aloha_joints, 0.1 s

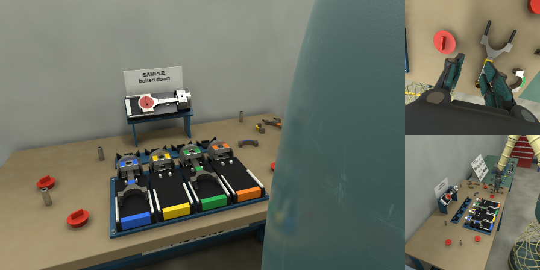R joints 150 29 -17 130 -49 -18 34, 502 -444 73, 1 2 -100, -27 -96 -2, 44. Torso joints 680. Base. Camera 61 226 473, 77 -49 -41, -55 -83 -4
[2.619, 0.500, -0.299, 2.267, -0.862, -0.310, 0.590, 0.39, 0.680, 0.000, 0.000, 0.000]

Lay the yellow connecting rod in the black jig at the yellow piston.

[2.633, 0.533, -0.355, 2.255, -0.890, -0.313, 0.555, 0.39, 0.680, 0.000, 0.000, 0.000]
